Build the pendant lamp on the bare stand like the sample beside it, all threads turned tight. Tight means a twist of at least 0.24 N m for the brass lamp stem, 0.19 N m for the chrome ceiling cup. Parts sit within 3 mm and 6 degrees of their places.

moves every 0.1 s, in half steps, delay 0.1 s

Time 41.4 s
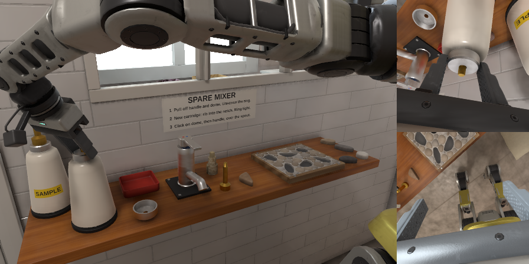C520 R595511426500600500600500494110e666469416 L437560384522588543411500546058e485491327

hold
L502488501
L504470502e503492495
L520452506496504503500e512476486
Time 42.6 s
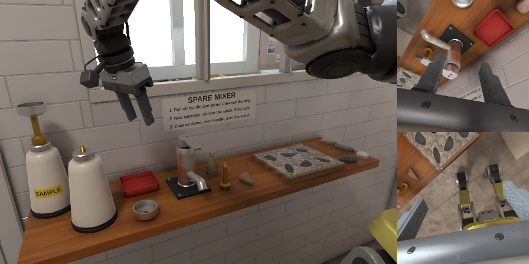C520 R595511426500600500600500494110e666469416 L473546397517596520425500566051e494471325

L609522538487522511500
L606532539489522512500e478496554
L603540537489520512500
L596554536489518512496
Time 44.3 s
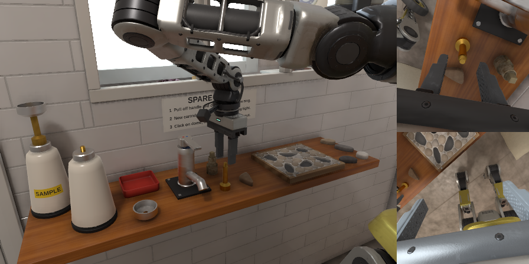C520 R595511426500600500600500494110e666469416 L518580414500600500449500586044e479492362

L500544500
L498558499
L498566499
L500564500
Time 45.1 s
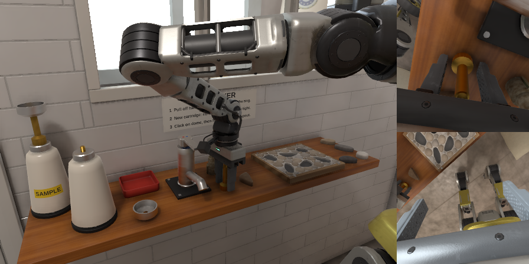C520 R595511426500600500600500494110e666469416 L518601413500600500449500586044e478508366

L500504500500500500460
L500500500502500501470
hold
hold
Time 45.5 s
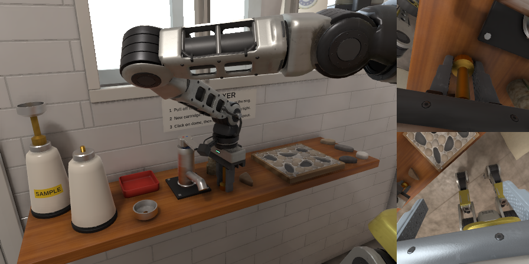C520 R595511426500600500600500494110e666469416 L517602413500600501449500586029e478509366

hold
L500480500
L500454500500496500500
L498422499500474500500
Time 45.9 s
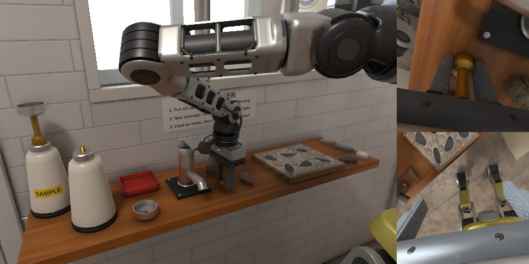C520 R595511426500600500600500494110e666469416 L517597413500600501448499585029e478505365

L496400498498448499500
L490386497498422499500
L485382494500402500500
L475388491500394500500e521416448
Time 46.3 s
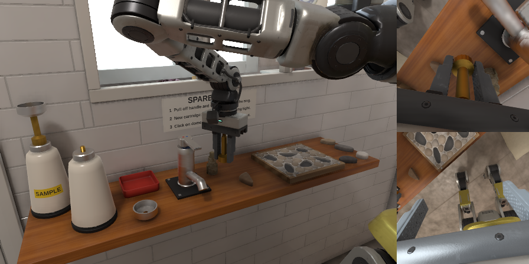C520 R595511426500600500600500494110e666469416 L515573413500600500411500545029e480485359

L468398487500392500500
L458412484500390500500
L449422481498390499500
L439434478498392499500
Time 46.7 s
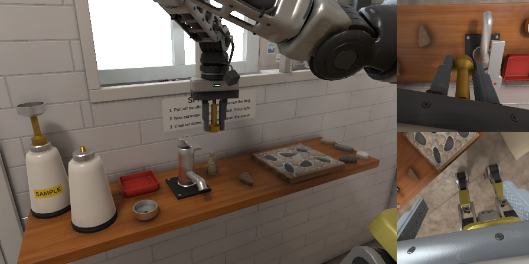C520 R595511426500600500600500494110e666469416 L506553409500600500407500464029e487469346

L432446475500392500500
L422460472500392500500
L412470469500392500500
L401482465499392502500
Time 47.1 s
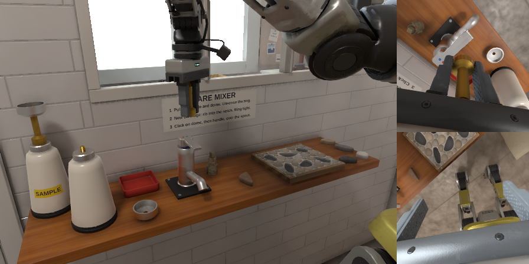C520 R595511426500600500600500494110e666469416 L490543403501600501463501407029e495460337

L394494461499392502500
L389504458500392500500
L385510456500392500500e495500513
L384514458499392502500e486508522
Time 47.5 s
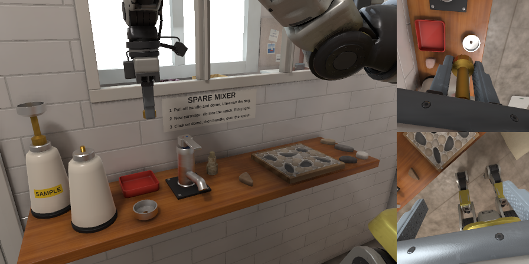C520 R595511426500600500600500494110e666469416 L465543394501600501544500410029e497457337

L386518459499394502500e479514530
L392524460499400502500e473524533
L404530464500410500500
L432534475500436500500
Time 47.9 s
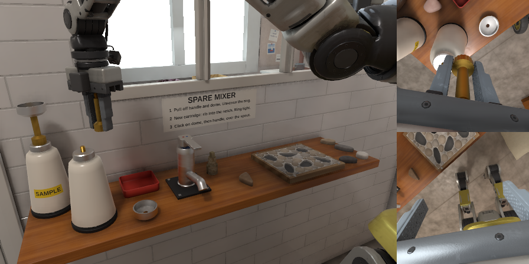C520 R595511426500600500600500494110e666469416 L444548386500600500591500458029e493460342

L459534487499462502500
L484520496499484502500
L496506498500496500500
hold
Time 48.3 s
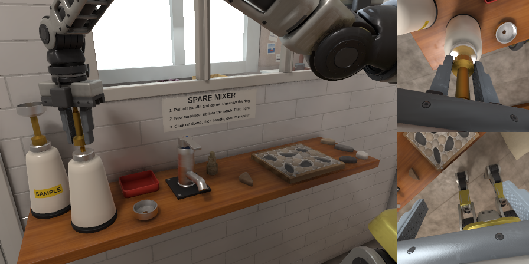C520 R595511426500600500600500494110e666469416 L436553383500600500599500483029e489465346

L502500501
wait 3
L501500503
hold
hold
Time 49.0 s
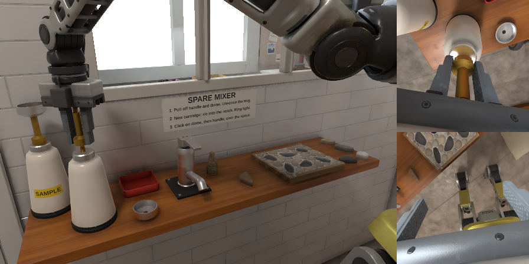C520 R595511426500600500600500494110e666469416 L436553384500600500598500482029e489466347

hold
L500500500
L500504500
L500508500
L500510500
L500510500
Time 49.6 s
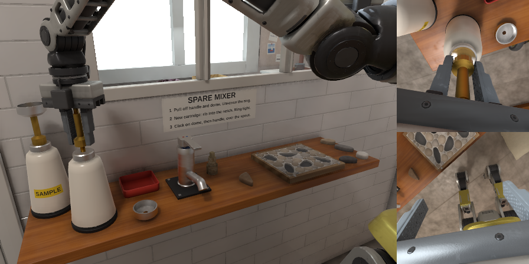C520 R595511426500600500600500494110e666469416 L436554384500600500598500482029e489466347

L500508500
L500510500
L500510500
L500506500
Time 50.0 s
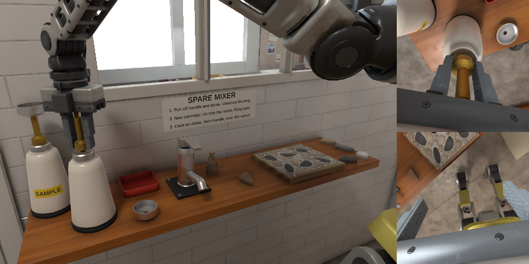C520 R595511426500600500600500494110e666469416 L436556384500600500598500482029e488467347

hold
hold
L499502502500548500500
L499502502500596500500
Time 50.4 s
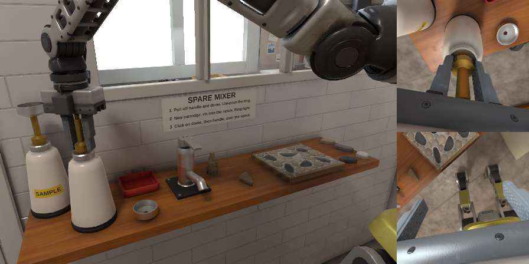C520 R595511426500600500600500494110e666469416 L436557384500600500595500469029e488468346

L499502502500612500500
L499502502500614500500
L499502502500616500500e494524474
L499502502500616500500
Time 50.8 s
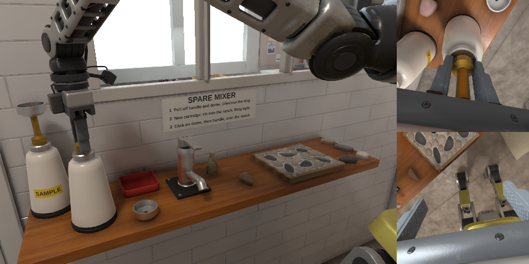C520 R595511426500600500600500494110e666470416 L437557384500600500549500413029e487471343

L499502502500616500500
L499502502500616500500
L499502502500616500500
L499502502500616500500
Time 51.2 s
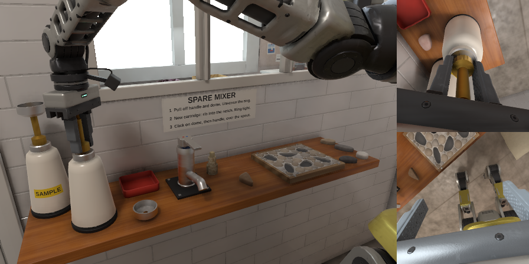C520 R595511426500600500600500494110e666469416 L437557383500600500455500411029e486476338

L499502502500616500500e495526484
L499502502500616500500
L499502502500616500500
L499502502500616500500
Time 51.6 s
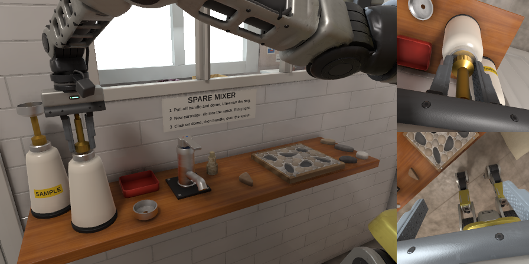C520 R595511426500600500600500494110e666470416 L436557383500600500406500466029e485479335

L499502502500616500500
L499502502500616500500
L501502503500616500500e495522493
L501502503500616500500
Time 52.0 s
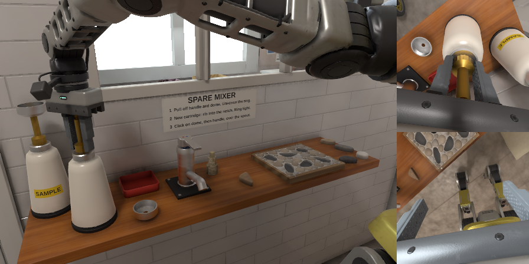C520 R595511426500600500600500494110e666470416 L436557383499600500419500559029e485483333

L501502503500616500500
L501502503500616500500
L501502503498616499500
L501502503498614499500
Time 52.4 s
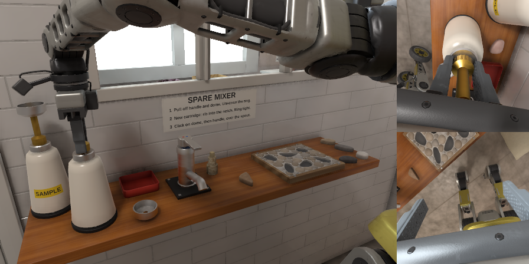C520 R595511426500600500600500494110e666470416 L436557384499600500493500600029e484486332

L501502503500614500500e496520495
L501502503500608500500
L499502502500568500500
L499502502500524500500
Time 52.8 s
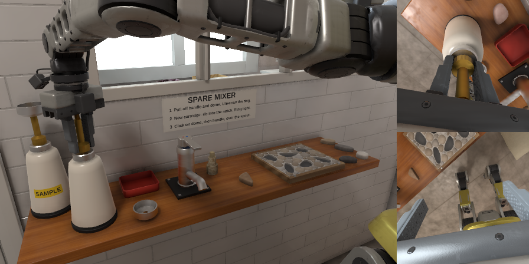C520 R595511426500600500600500494110e666469416 L436557384500600500560500580029e484489331

hold
hold
L501502503500450500511
L502500501500400500500
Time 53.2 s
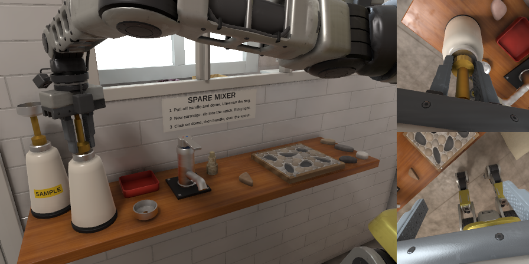C520 R595511426500600500600500494110e666470416 L436557384499600500550500587030e484488331

L500500500500382500500
L498500499500382500500e500492504
L500500500500382500500
L500500500501382498500
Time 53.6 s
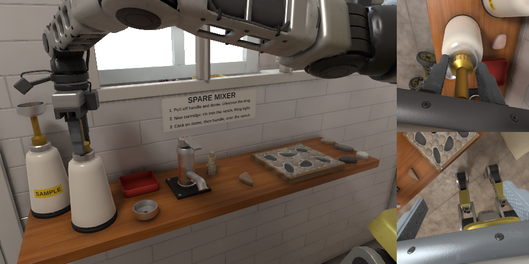C520 R595511426500600500600500494110e666469416 L436557384500600500464500593040e484486332

L500500500500382500500
L500500500500382500500e503488504
L500500500500382500500
L500500500500382500500
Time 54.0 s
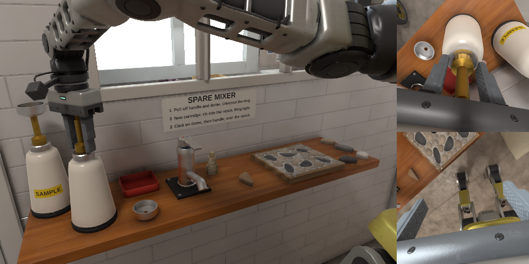C520 R595511426500600500600500494110e666469416 L436557384501600500405501530040e484483334

L500498500499382502500
L500498500499382502500e504486505
L501500498502382501500
L500500500502382501500
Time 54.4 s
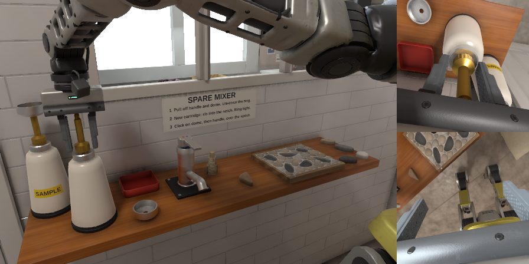C520 R595511426500600500600500494110e666469416 L436557384500600500416500445040e485479336

L500500500500382500500
L500500500500384500500
L500500500500384500500
L500500500500382500500e503484515
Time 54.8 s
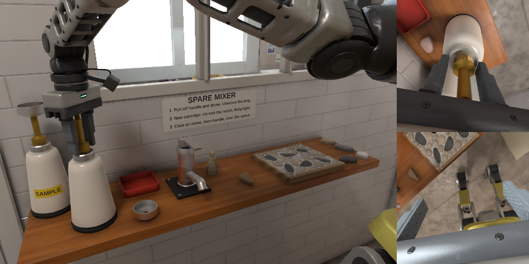C520 R595511426500600500600500494110e666469416 L436557384500600500479500402040e486476338

L500500500500382500500
L500500500500382500500
L500500500500382500500
L500500500500382500500e505482521
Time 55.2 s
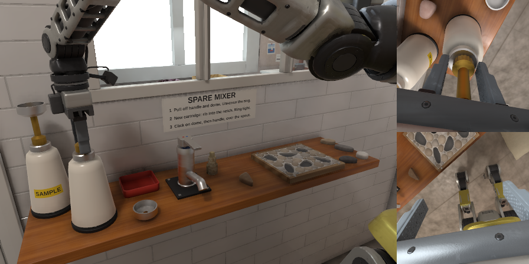C520 R595511426500600500600500494110e666469416 L436557384500600500571500430040e487470344

L500500500500382500500
L500500500500382500494
L500500500500384500500
L500500500500400500461
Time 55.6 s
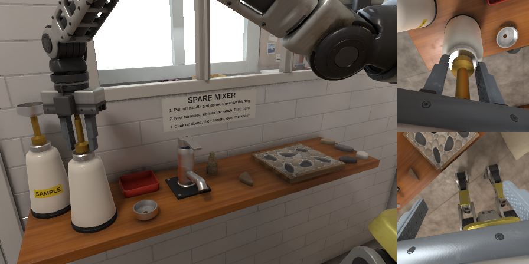C520 R595511426500600500600500494110e666469416 L436557384500600500599500511034e489466349

L500500500500480500500e500500500
L500500500500568500500
L500500500500612500500
L500500500500620500500
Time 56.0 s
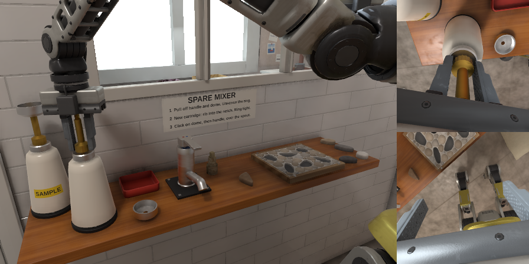C520 R595511426500600500600500494110e666469416 L436557384500600500600500495030e488466349

L500500500500618500500
L500500500500616500500e493524471
L498500499500618500500
L497500501500618500500
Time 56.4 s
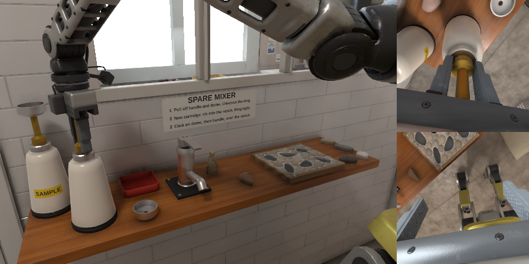C520 R595511426500600500600500494110e666469416 L437557384500600500558500419030e487471343

L497500501500618500500
L497500501500618500500
L497500501500618500500
L496500503500618500500e495524484
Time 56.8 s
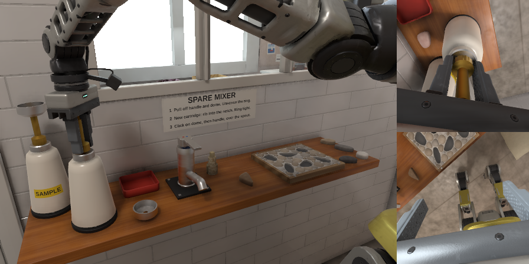C520 R595511426500600500600500494110e666469416 L437557383500600500473500404030e486475339

L498500504500618500500
L498500504502618501500
L498500504502618501500
L498500504500618500500
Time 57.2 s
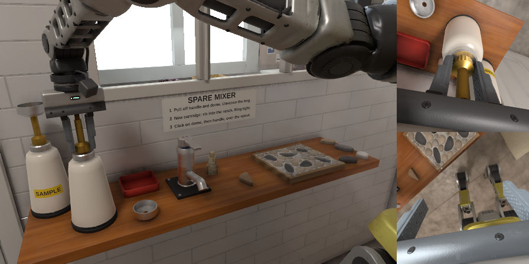C520 R595511426500600500600500494110e666469416 L436557383500600500408500460030e485479335

L498500504500618500500e496522491
L500500504501618498500
L500500504501618498500
L500500504501618498500
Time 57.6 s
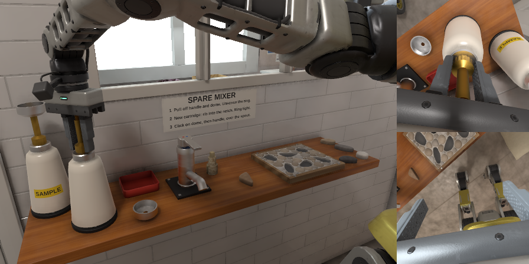C520 R595511426500600500600500494110e666469416 L436557383500600499411500546030e485483333

L501500503501618498500
L501500503501618498500e497520494
L501500503501618498500
L501500503500618500500
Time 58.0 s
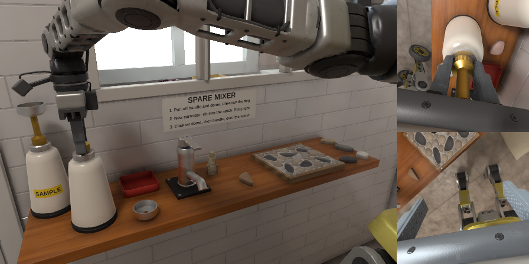C520 R595511426500600500600500494110e666469416 L436557384500600500491500600030e484487332

L501500503500618500500
L502500501500610500500
L502500501500568500500
L502500501500524500500
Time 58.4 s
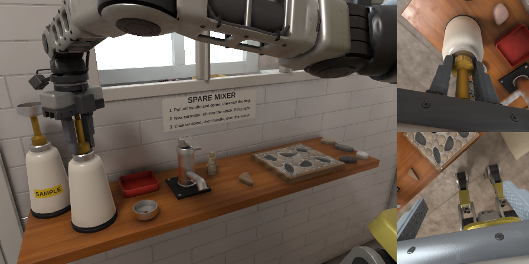C520 R595511426500600500600500494110e666469416 L436557384500600500558500582030e484488331

hold
hold
L502500501500450500511e499500502
L502500501500400500500
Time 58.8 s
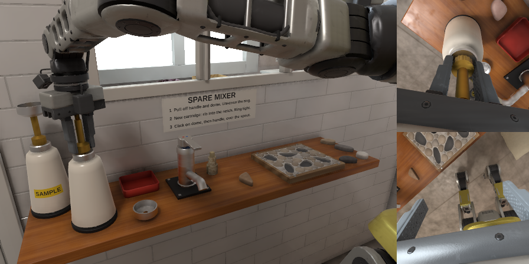C520 R595511426500600500600500494110e666469416 L436557384499600500558500582030e484488331

L500500500500382500500
L498500499500382500500e501492503
L498500499500382500500
L500500500500382500500
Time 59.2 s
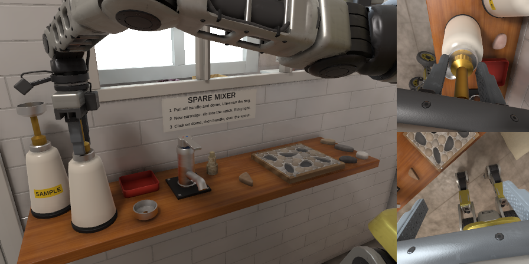C520 R595511426500600500600500494110e666469416 L436557384500600500474500597041e484487332

L500500500502382501500
L500500500502382501500
L500500500500382500500e502490505
L500500500500382500500
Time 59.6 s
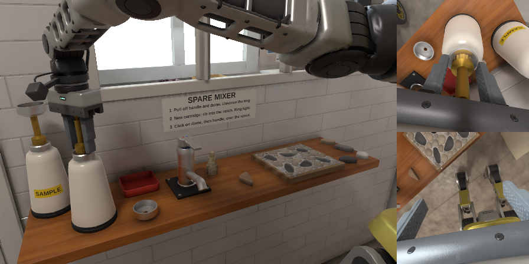C520 R595511426500600500600500494110e666469416 L436557384500600500409500541041e484483333

L500500500500382500500
L500498500500382500500
L500498500500382500500
L500500500500382500500e503488506
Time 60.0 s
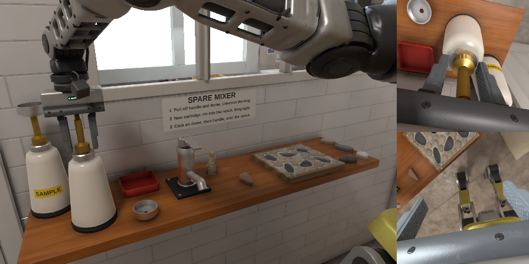C520 R595511426500600500600500494110e666469416 L436557384500600500411500455041e485480335

L500500500500384500500
L500500500500384500500
L500500500499382502500
L500500500499382502500
